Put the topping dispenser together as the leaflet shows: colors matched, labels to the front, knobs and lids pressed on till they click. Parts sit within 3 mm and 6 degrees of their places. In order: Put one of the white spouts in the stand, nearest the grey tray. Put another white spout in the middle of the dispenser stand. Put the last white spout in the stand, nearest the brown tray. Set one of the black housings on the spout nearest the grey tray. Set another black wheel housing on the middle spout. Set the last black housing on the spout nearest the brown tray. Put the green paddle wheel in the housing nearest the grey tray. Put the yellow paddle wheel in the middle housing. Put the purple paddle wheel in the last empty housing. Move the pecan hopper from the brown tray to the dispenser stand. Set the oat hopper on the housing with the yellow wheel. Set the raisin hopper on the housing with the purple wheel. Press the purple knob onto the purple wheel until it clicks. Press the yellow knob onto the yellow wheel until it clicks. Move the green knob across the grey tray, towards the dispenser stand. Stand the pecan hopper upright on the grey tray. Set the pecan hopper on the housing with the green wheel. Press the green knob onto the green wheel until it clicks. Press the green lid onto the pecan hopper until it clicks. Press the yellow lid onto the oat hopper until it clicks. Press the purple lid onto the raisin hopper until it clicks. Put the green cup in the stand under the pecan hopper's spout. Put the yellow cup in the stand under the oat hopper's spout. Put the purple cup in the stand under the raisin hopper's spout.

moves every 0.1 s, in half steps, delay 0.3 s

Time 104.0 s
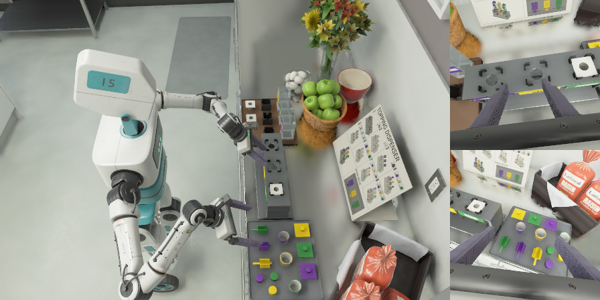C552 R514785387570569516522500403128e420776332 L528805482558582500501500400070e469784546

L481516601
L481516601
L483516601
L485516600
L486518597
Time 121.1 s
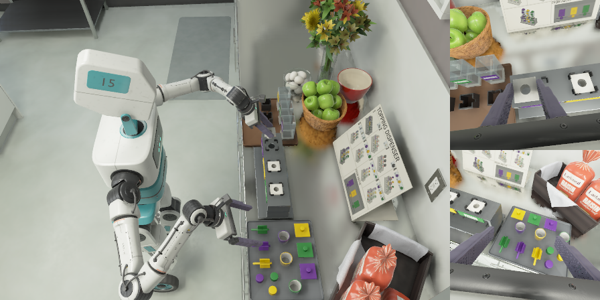C552 R514785387570569516522500402128e420776332 L538797501557582501502500400049e466773559

L500518500
L500506500
hold
hold
hold
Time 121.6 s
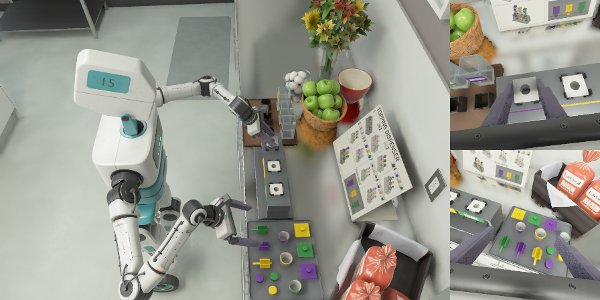C552 R514785387570569516522500402128e420776332 L540803498557582501501500400049e466776558

L498502501
L498504501500498500500
L501508502
L500510500
L500512500
L500512500
L500512500
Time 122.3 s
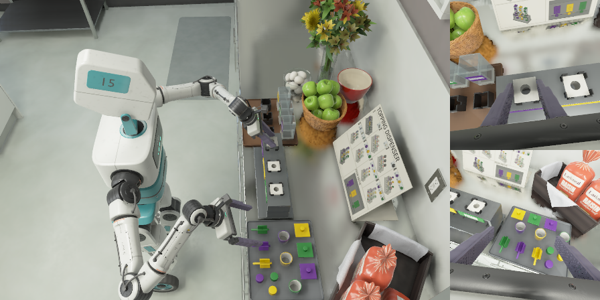C552 R514785387570569516522500402128e420776332 L539804498557582501502500400049e466777558

L500510500
L500510500
L500512500
L500512500
L500510500
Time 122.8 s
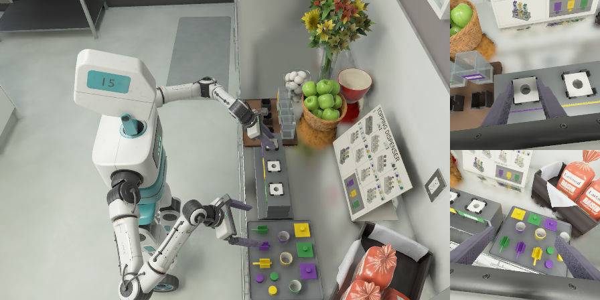C552 R514785387570569516522500402128e420776332 L539807498557582501502500400049e466778558

L500510500
L498508501
L498504501
L500502500
hold
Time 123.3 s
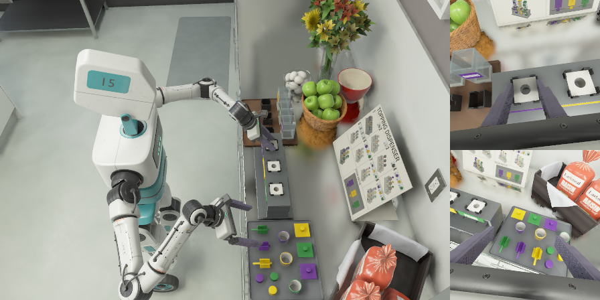C552 R514785387570569516522500402128e420776332 L539810498557582501502500400049e465780558

hold
L500502500500500500521
hold
hold
hold
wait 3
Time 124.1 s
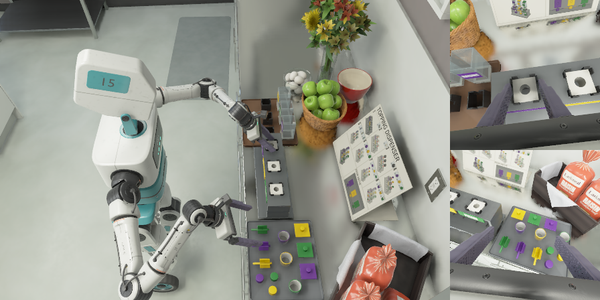C552 R514785387570569516522500402128e420776332 L539810497558582501502500400069e465780558

hold
L501502502
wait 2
L498488501
L496476502
L496468506
L495472518
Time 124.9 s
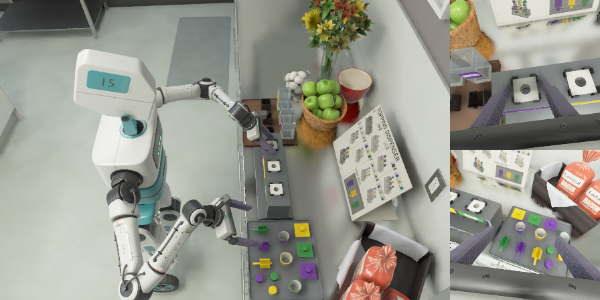C552 R514785387570569516522500402128e420776332 L539810498557582501502500400070e465780559

L495478533
L499484545
L500490557e479490541
L498496563
L500498566
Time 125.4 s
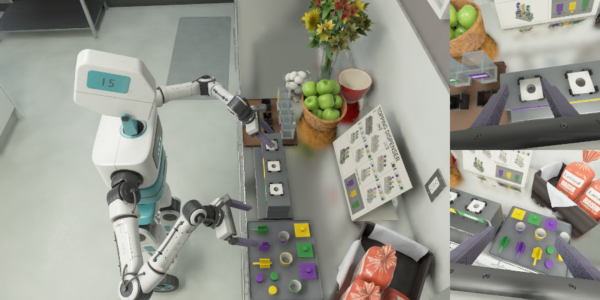C552 R514785387570569516522500403128e420776332 L538803503557582501502500400070e463777563

L500504566
L499512564501502502500
L500518562
L501524555
L500534547
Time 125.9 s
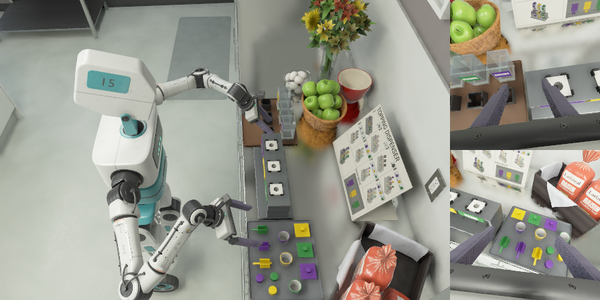C552 R514785387570569516522500403128e420776332 L538803521557582501502500400070e455777575

L500542533
L500546524
L500548513
L501544506
L501532502
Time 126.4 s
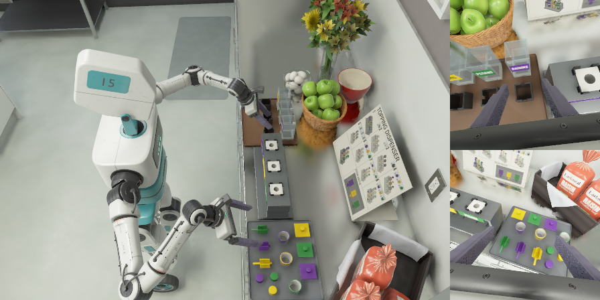C552 R514785387570569516522500402128e420776332 L538812533557582501501500400070e448781582

L501520502
L500508500
hold
hold
L502510499
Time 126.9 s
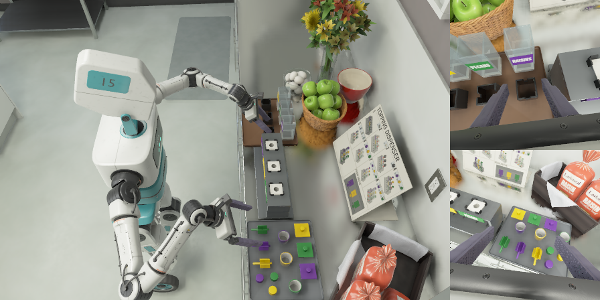C552 R514785387570569516522500402128e420776332 L538821535557582501501500400070e446784583

L505524497e498502501
L508542498
L511550499499500498500
L508546498
L504530500
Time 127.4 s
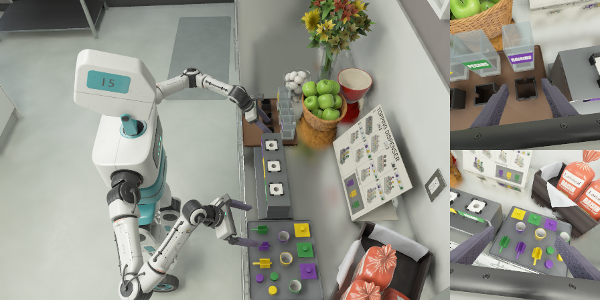C552 R514785387570569516522500402128e420776332 L539824534557582501501500400070e445785583

L503514501
hold
L500500500
hold
L500500500500500500460
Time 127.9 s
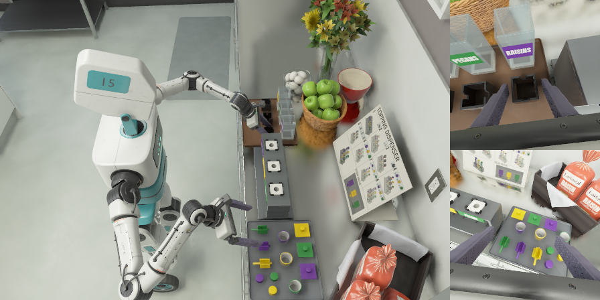C552 R514785387570569516522500402128e420776332 L540833534557582501501500400070e445788582

L500500500500500500460
L500500500500500500460
hold
L500500500500500500460
L500500500500500500490
L500500500500500500490
L500500500500500500490
hold
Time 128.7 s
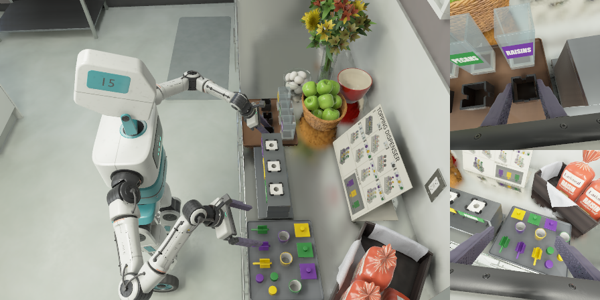C552 R514785387570569516522500402128e420776332 L540833534557582501501500400049e445788582

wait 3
L500484500
L500462500
L500436496
L500416491
L499402483
L498398472
L500406453e543454469
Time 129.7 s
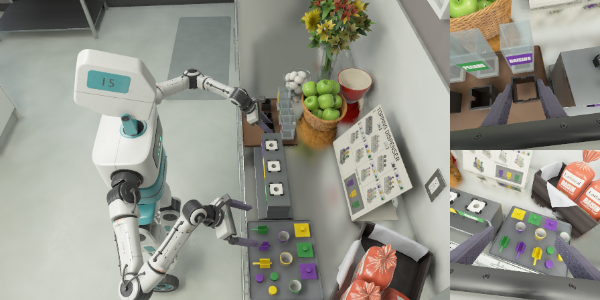C552 R514785387570569516522500402128e420776332 L540820533558582500501500400049e447784582

L501420436e550458455
L501440418e551470443
L500458405
L500476396
L502488391
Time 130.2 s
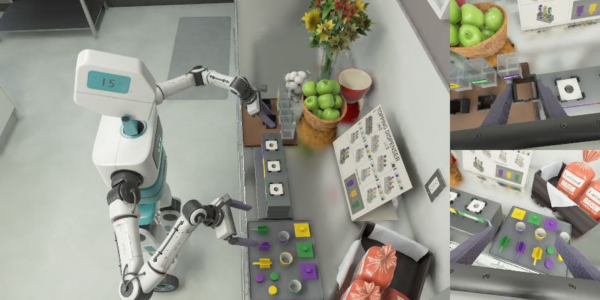C552 R514785387570569516522500402128e420777332 L540797519557582501501500400049e459773571

L501498389
L501502389
L500506390e527488415
L500510390e521486413
L501512389e515490409
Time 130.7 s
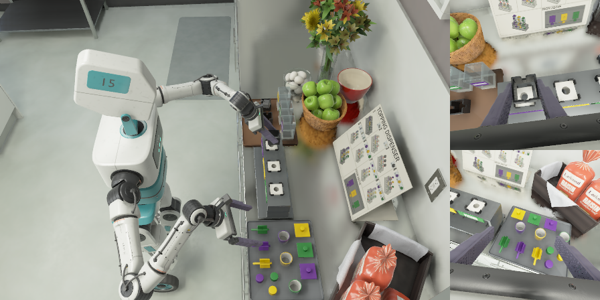C552 R514785387570569516522500402128e420777332 L540794489557582501501500400049e471770549

L501514389e509494405
L500514392e503490406
L499516394
L500516405
L500516420
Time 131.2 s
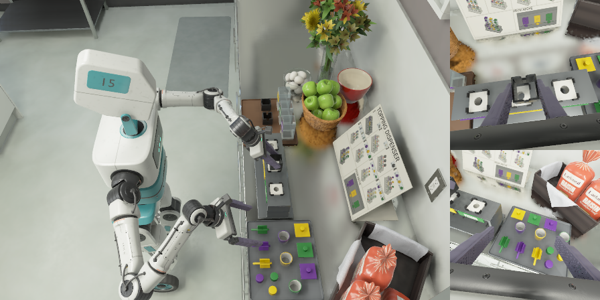C552 R514785387570569516522500402128e420777332 L541797459557582501502500400049e474767523

L501514449
L501510473
L500506491
hold
hold
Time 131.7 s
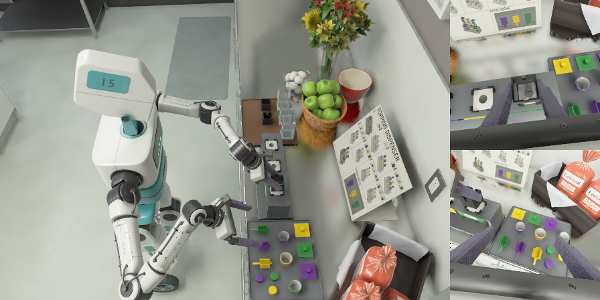C552 R514785387570569516522500402128e420776332 L541801440557582501501500400049e471766506

hold
L500502500
L498506501500498500500
L498508501
L500510500
L500510500
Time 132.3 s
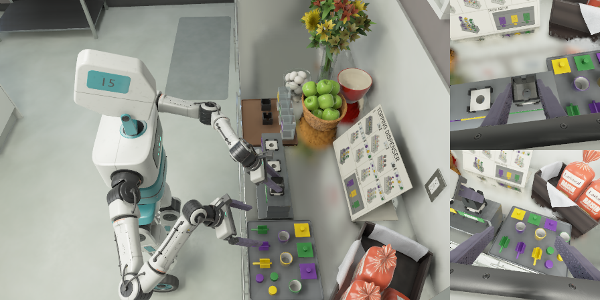C552 R514785387570569516522500402128e420776332 L540802440557582501502500400049e471766506

L500512500
L500508500
L500504500
hold
hold
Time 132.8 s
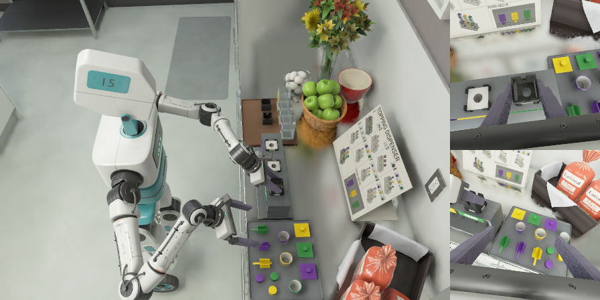C552 R514785387570569516522500402128e420776332 L540805440558582501502500400049e471768506

L500502500500500500521
hold
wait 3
L501500502
hold
L500500500
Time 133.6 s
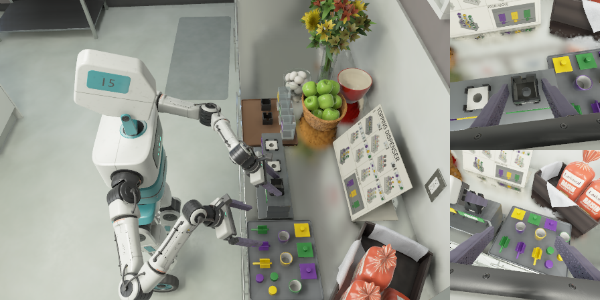C552 R514785387570569516522500402128e420776332 L540805440558582501502500400070e471768506

hold
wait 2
L497486499
L495470498
L495458498
L495456504
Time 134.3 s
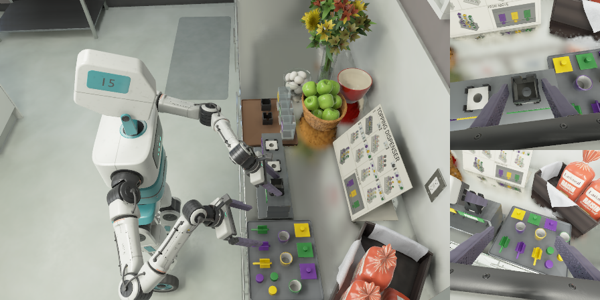C552 R514785387570569516522500402128e420776332 L540805440558582501502500400070e471768506

L497462526
L499472549e511488548
L500484571
L498492587
L497500598
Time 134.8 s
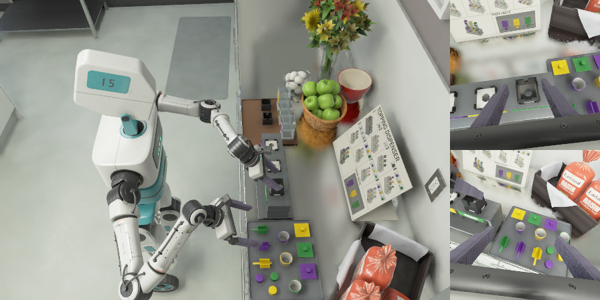C552 R514785387570569516522500403128e420776332 L539794444558582501502500400070e473763510

L498506605501500502500
L500510608
L499514611e486516599
L498516609
L498516609
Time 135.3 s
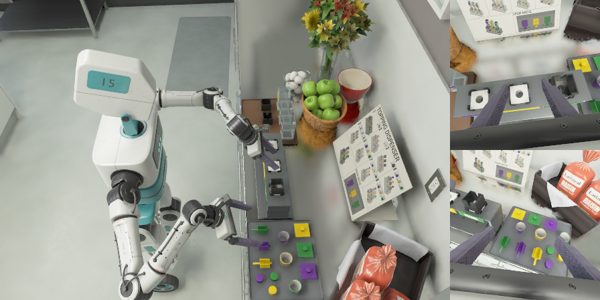C552 R514785387570569516522500403128e420777332 L539793469558582500501500400070e473769536

L500518608
L500522608501500502500
L500524608
L499526606
L499528606e444510574
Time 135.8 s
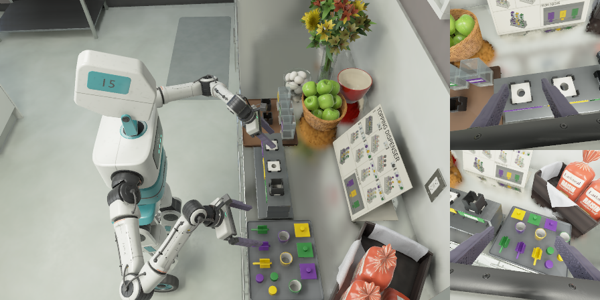C552 R514785387570569516522500403128e420777332 L538798500558582501501500400070e465774562

L499532606
L498536605
L499542602
L499544598
L499544593
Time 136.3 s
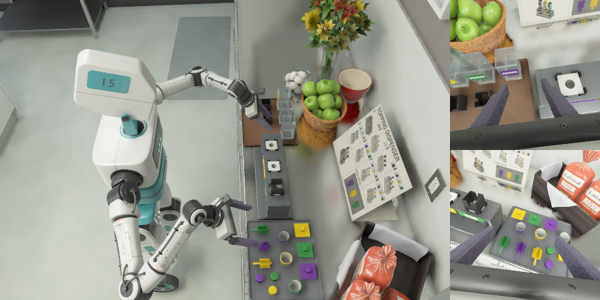C552 R514785387570569516522500403128e420776332 L538806529557582501501500400070e449778581

L499542582
L499538569
L500526547
L500514524
L501506511
